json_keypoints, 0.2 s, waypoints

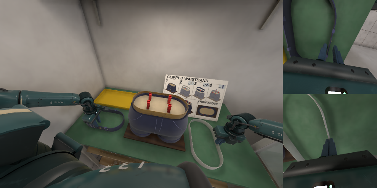R 507 -265 52, 0 -1 -100, 17 -99 1, 1. L 300 436 76, -1 0 -100, -98 -21 1, 20. Base. Head 25 40. Camera 106 36 610, 69 32 -64, 42 -91 0
{"right": {"points": [507.0, -263.8, 171.5, 504.8, -254.4, 51.4, 508.4, -274.9, 51.6]}, "left": {"points": [301.3, 436.2, 196.5, 280.1, 432.2, 76.7, 319.5, 440.8, 76.3]}, "base": [0.0, 0.0, 0.000], "head": [0.436, 0.699]}

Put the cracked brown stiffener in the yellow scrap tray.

{"right": {"points": [502.6, -263.8, 195.5, 501.7, -254.5, 75.4, 502.5, -274.5, 75.6]}, "left": {"points": [307.3, 419.0, 241.5, 285.9, 415.0, 121.7, 325.3, 423.6, 121.2]}, "base": [-0.1, 0.1, 0.000], "head": [0.433, 0.699]}
